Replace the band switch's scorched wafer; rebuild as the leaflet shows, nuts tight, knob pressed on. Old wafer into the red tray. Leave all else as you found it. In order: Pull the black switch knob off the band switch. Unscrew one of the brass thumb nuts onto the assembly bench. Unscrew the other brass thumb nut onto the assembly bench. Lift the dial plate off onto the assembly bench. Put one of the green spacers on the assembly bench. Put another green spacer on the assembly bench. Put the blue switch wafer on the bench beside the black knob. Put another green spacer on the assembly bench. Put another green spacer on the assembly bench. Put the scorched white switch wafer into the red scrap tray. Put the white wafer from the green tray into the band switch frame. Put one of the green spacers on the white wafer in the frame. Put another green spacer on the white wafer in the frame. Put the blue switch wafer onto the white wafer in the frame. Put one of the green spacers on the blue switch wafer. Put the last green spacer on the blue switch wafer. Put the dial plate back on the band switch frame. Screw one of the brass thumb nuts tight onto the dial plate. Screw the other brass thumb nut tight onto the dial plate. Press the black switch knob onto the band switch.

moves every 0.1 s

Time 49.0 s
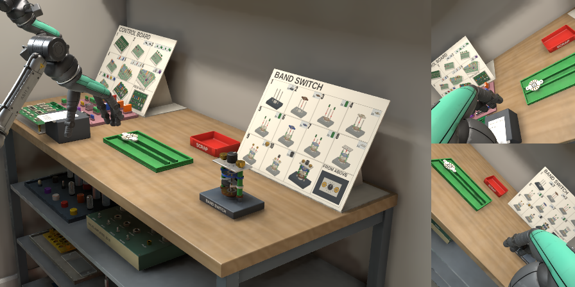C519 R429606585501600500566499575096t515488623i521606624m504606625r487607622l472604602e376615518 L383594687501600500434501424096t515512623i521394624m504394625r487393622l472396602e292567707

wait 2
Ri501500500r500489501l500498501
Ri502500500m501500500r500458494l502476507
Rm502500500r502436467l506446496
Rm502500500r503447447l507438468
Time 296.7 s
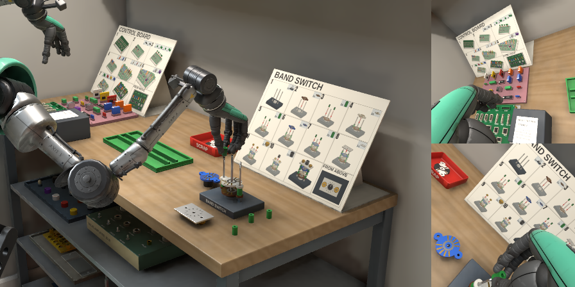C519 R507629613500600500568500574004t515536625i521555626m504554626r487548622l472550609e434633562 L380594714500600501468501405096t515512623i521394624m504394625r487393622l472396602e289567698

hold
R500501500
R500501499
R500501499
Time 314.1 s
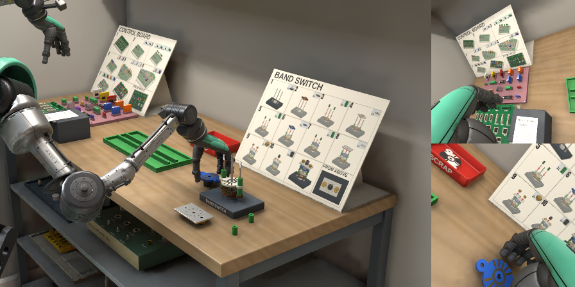C519 R498658638500600500578500562062t515508624i521585625m504585625r487586622l472588609e427641562 L380594714500600501468501405096t515512623i521394624m504394625r487393622l472396602e289567698

R500502500
hold
Rt500504500i500497500m500497500r500497500l500497500
Rt500509500i500492500m500492500r500492500l500492500
Rt500512500i500488500m500488500r500488500l500488500
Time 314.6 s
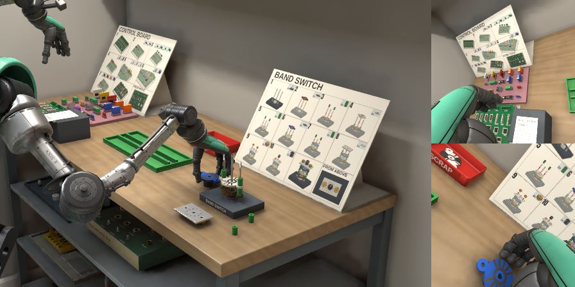C519 R498658637500600500578500562052t515513624i521580625m504580625r487581622l472582609e427641562 L380594714500600501468501405096t515512623i521394624m504394625r487393622l472396602e289567698

Rt500505500i500498500m500499500r500494500l500495500
Rt500499500i500500499m500499500r500499500l500500499
Rt500503500i500498500r500497500l500497500
Rt501507500i500494500m501497500r500496500
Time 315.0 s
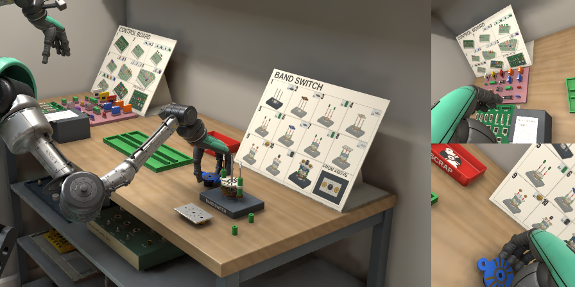C519 R498658637500600500578500562048t515515624i521578625m503578625r487575622l472577609e427641562 L380594714500600501468501405096t515512623i521394624m504394625r487393622l472396602e289567698

Rt501512499i500493500m501496500
hold
Rt501512498i500492499m500495499r500497500l500497500
Rm500494499
hold
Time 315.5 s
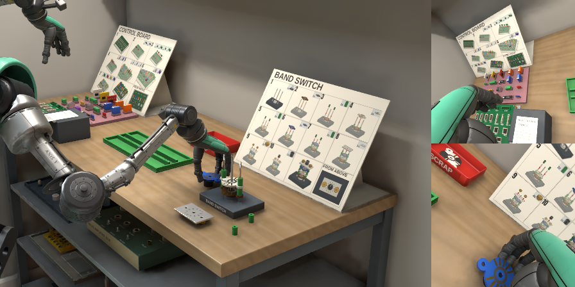C519 R498658637500600500578500562045t515517624i522577626m504577626r487571622l472573609e427641562 L380594714500600501468501405096t515512623i521394624m504394625r487393622l472396602e289567698

hold
R500489500
R500478500
R500466500500500499500
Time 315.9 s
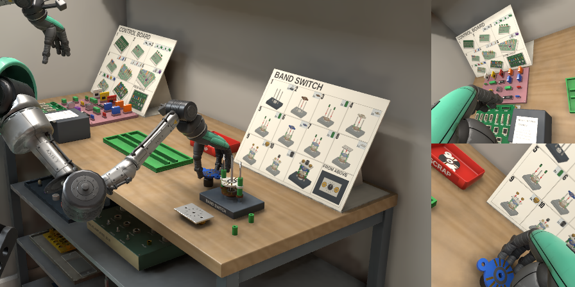C519 R498654637500600500578500562045t515517624i522577626m504577626r487570622l472572609e428640563 L380594714500600501468501405096t515512623i521394624m504394625r487393622l472396602e289567698

R500459500
R500450498
R503445493
R510452478499501500500
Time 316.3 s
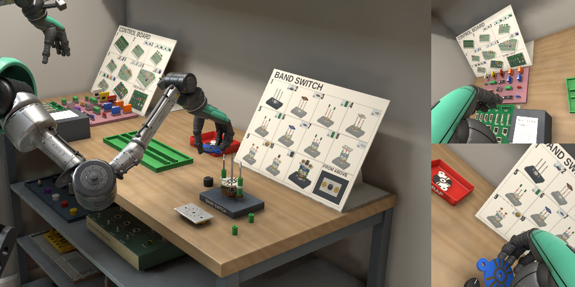C519 R498637637501600501578499562045t515517624i522577626m504577626r487570622l472572609e435633566 L380594714500600501468501405096t515512623i521394624m504394625r487393622l472396602e289567698

R517466463
R522483451
R524494447
R521500452500501500500
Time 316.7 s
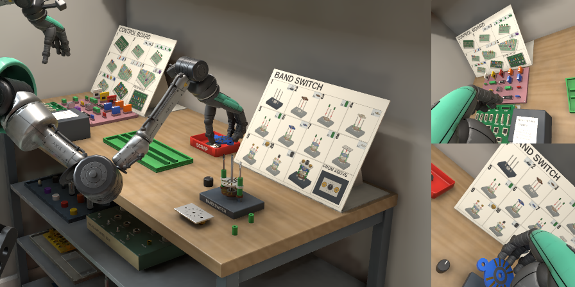C519 R505625621500600500579500562045t515517624i522577626m504577626r487570622l472572609e436631565 L380594714500600501468501405096t515512623i521394624m504394625r487393622l472396602e289567698

R516502462
R510507477
R505511489
R502508496
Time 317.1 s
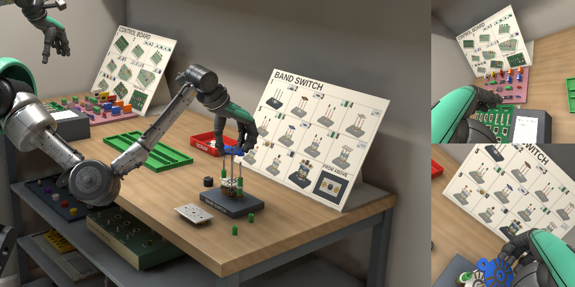C519 R511627607500600501579499561045t515517624i522577626m504577626r487570622l472572609e434633563 L380594714500600501468501405096t515512623i521394624m504394625r487393622l472396602e289567698

hold
hold
hold
R500500500500501500500
R500500499500502499500
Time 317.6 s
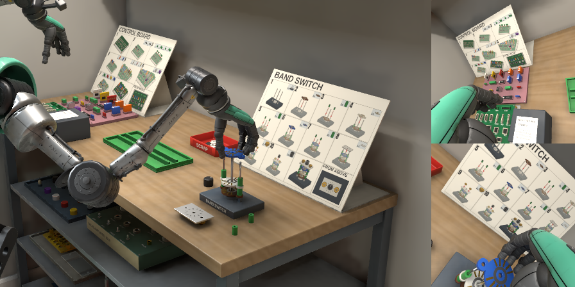C519 R511629607500600500579500561045t515517624i522577626m504577626r487570622l472572609e434633563 L380594714500600501468501405096t515512623i521394624m504394625r487393622l472396602e289567698

R500501499500502498500
hold
R500501500
hold
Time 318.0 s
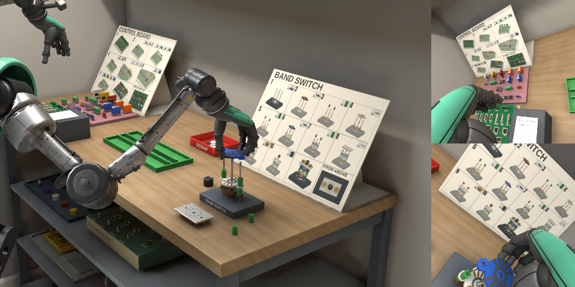C519 R512629606502600500580498559045t515517624i522577626m504577626r487570622l472572609e433634563 L380594714500600501468501405096t515512623i521394624m504394625r487393622l472396602e289567698

R500501500
Re499499497
R499501500
hold
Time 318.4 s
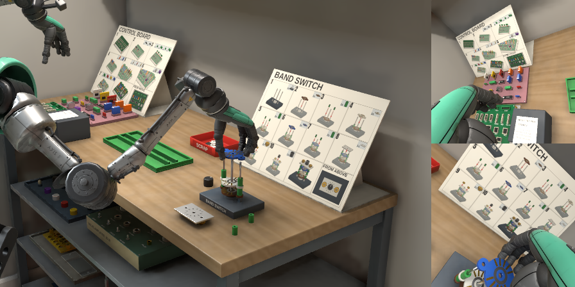C519 R512630606502600500580498559045t515517624i522577626m504577626r487570622l472572609e433634562 L380594714500600501468501405096t515512623i521394624m504394625r487393622l472396602e289567698

hold
R500499500
hold
hold
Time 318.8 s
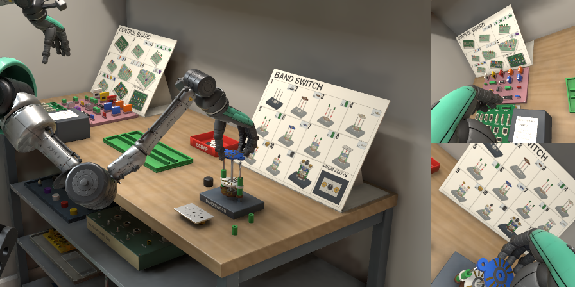C519 R511630606502600500580498559045t515517624i522577626m504577626r487570622l472572609e433634562 L380594714500600501468501405096t515512623i521394624m504394625r487393622l472396602e289567698

hold
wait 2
R500500500
R500500500501500501500
R500501500
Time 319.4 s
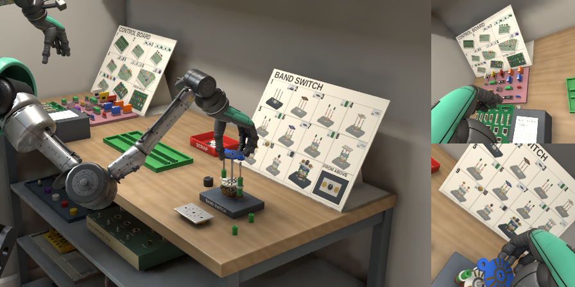C519 R511630606502600500580498559045t515517624i522577626m504577626r487570622l472572609e433634562 L380594714500600501468501405096t515512623i521394624m504394625r487393622l472396602e289567698

hold
R500501500
R500501500
R501502500
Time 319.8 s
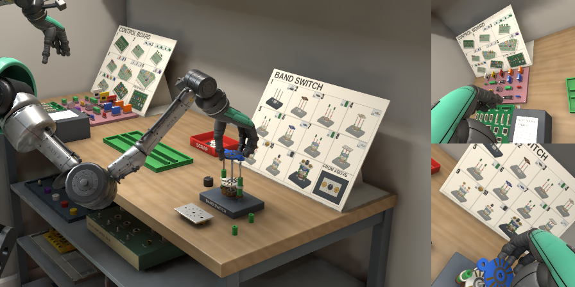C519 R511630607501600501580498559045t515516624i522576626m504576626r487570622l472572609e433634562 L380594714500600501468501405096t515512623i521394624m504394625r487393622l472396602e289567698

R500500500
hold
hold
R500499500
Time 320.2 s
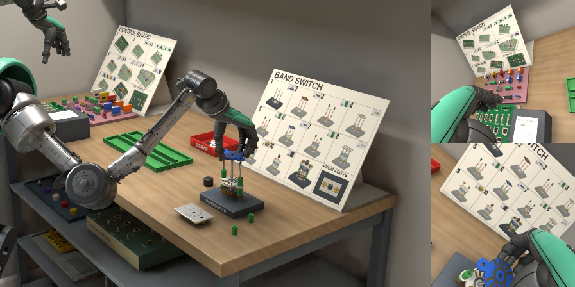C519 R511630607501600501580498559045t516516624i522576626m504576626r487570622l472572609e433634562 L380594714500600501468501405096t515512623i521394624m504394625r487393622l472396602e289567698

hold
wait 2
R500500499
hold
R500501499
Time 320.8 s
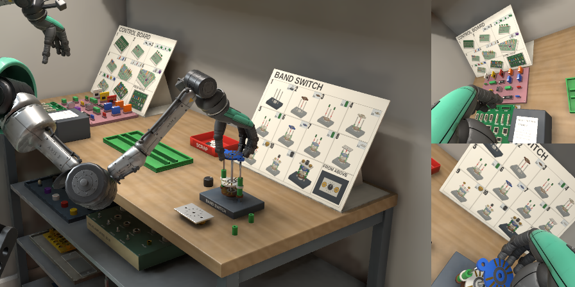C519 R511630606501600501580498559045t516516624i522576626m504576626r487570622l472572609e433634562 L380594714500600501468501405096t515512623i521394624m504394625r487393622l472396602e289567698

hold
R500501500
R500501500
hold
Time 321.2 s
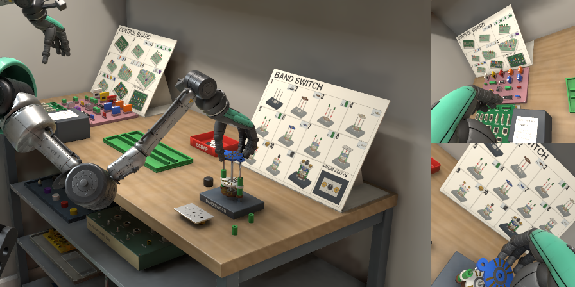C519 R511631606501600501580498559045t516516624i522576626m504576626r487570622l472572609e433634562 L380594714500600501468501405096t515512623i521394624m504394625r487393622l472396602e289567698

R500501499
R500501499
R500501500
R500501500
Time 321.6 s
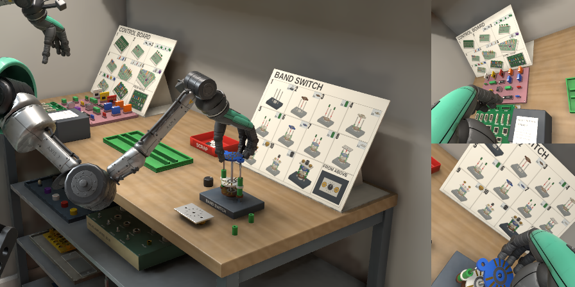C519 R511631606501600501580498559045t516516624i522576626m504576626r487570622l472572609e432635562 L380594714500600501468501405096t515512623i521394624m504394625r487393622l472396602e289567698

R500502500
hold
hold
R500501500
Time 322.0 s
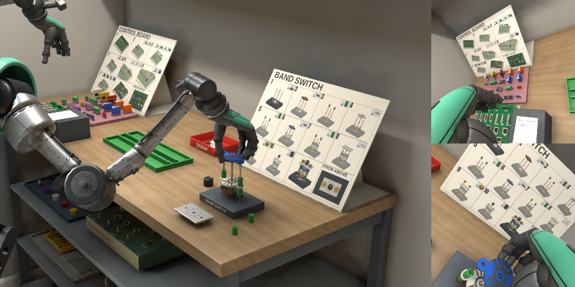C519 R511632606501600501580498559045t516516624i522576626m504576626r487570622l472572609e432635562 L380594714500600501468501405096t515512623i521394624m504394625r487393622l472396602e289567698

hold
R500501499
hold
hold
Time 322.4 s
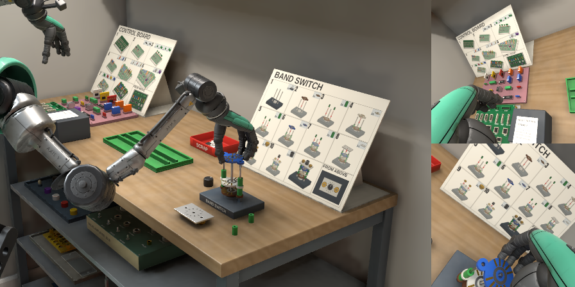C519 R511632606501600501580498559045t516516624i522576626m504576626r487570622l472572609e432635562 L380594714500600501468501405096t515512623i521394624m504394625r487393622l472396602e289567698

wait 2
R500500500
Rt499512499m500496499
R500504500
R500509500
R500515500
R500519500
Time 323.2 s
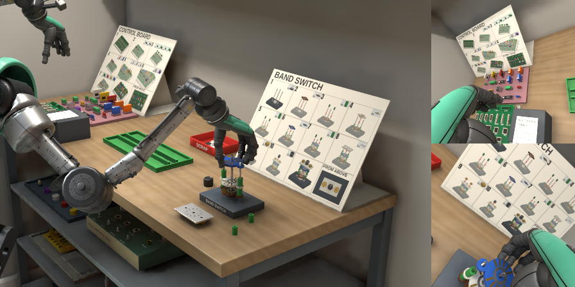C519 R511636606501600501580498559045t515516625i522576626m504576626r487570622l472572609e430637562 L380594714500600501468501405096t515512623i521394624m504394625r487393622l472396602e289567698

R500518500
R500513499
R500508499
hold
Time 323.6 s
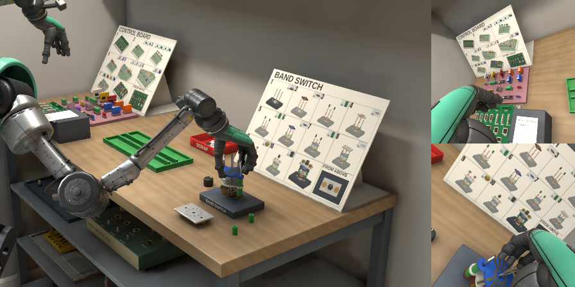C519 R511642606501600501580498559045t515516625i522576626m504576626r487570622l472572609e428639562 L380594714500600501468501405096t515512623i521394624m504394625r487393622l472396602e289567698

hold
Ri499493499
Rt500506499i499497499m500498499
Rt500499500i500501500m500501500
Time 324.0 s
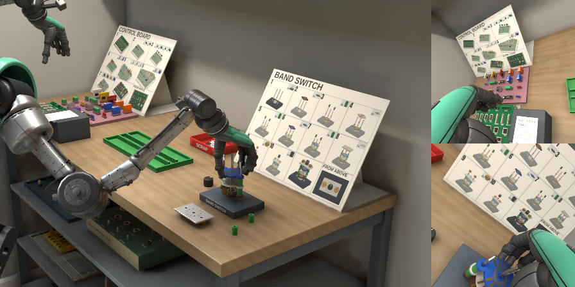C519 R511642606501600501580498559045t515516625i521576625m504576626r487570622l472572609e428639562 L380594714500600501468501405096t515512623i521394624m504394625r487393622l472396602e289567698

Rr500501500l500501500
Rt500498500i500502500m500502500r500502500l500502500
Rt500498500i500502500m500502500r500503500l500503500
Rt500497500i500503500m500503500r500504500l500504500
